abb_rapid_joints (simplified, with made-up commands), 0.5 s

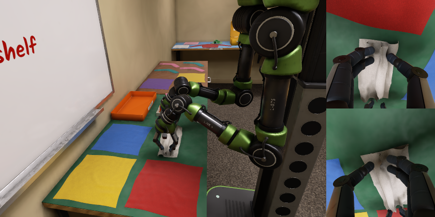R joints -26 -6 119 -19 -78 -153, 447 -83 41, 0 0 -100, -100 6 0, 24, tips 0 -21 145, 12 20 147, -12 20 147. L joints -22 -11 124 -17 -76 -155, 425 116 40, 0 0 -100, 100 8 0, 24, tips 0 21 145, 12 -20 146, -12 -20 146. Torso joints 599. Base. Camera 252 822 614, 22 -86 -46, -98 -21 -6
T_ROB_R: MoveAbsJ [-25.7,-6.0,119.4,-18.8,-77.7,-152.6], v10, fine, tool0;
T_ROB_R: g_MoveTo 24.3;
T_ROB_R: Set_thumb [0.0,-21.5,145.4];
T_ROB_R: Set_index [11.5,20.0,146.6];
T_ROB_R: Set_middle [-11.5,19.7,146.7];
T_ROB_L: MoveAbsJ [-22.1,-11.3,124.1,-17.5,-76.3,-154.6], v10, fine, tool0;
T_ROB_L: g_MoveTo 23.6;
T_ROB_L: Set_thumb [0.0,21.0,145.3];
T_ROB_L: Set_index [11.5,-19.7,146.3];
T_ROB_L: Set_middle [-11.5,-19.7,146.3];
Set_torso [599.2];
Set_base [0.0,0.0,0.0];

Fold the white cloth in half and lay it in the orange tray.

T_ROB_R: MoveAbsJ [-29.5,-8.0,126.4,-20.7,-83.7,-151.0], v80, fine, tool0;
T_ROB_R: g_MoveTo 34.8;
T_ROB_R: Set_thumb [0.0,-26.9,145.4];
T_ROB_R: Set_index [11.5,26.0,146.6];
T_ROB_R: Set_middle [-11.5,25.8,146.8];
T_ROB_L: MoveAbsJ [-25.4,-12.9,130.4,-19.2,-81.8,-153.2], v80, fine, tool0;
T_ROB_L: g_MoveTo 35.3;
T_ROB_L: Set_thumb [0.0,26.3,145.3];
T_ROB_L: Set_index [11.5,-25.0,146.3];
T_ROB_L: Set_middle [-11.5,-25.1,146.3];
Set_base [0.0,0.1,0.0];
